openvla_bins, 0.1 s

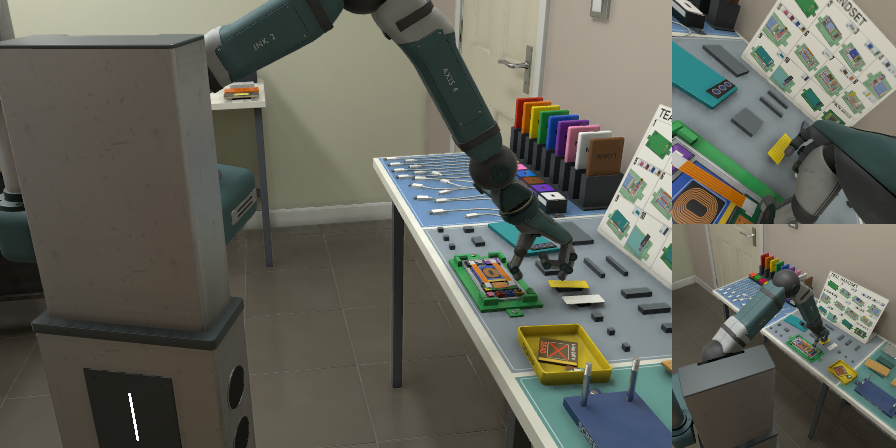R 359 92 1157, -3 92 40, 100 0 6, 42, tips 15 8 118, 15 86 119, 6 43 74. Base. Camera 573, -3 -92 -38

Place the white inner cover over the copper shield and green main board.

139 131 121 126 127 130 111 128 128 128 128 128 128 128 128 128 128 128 128
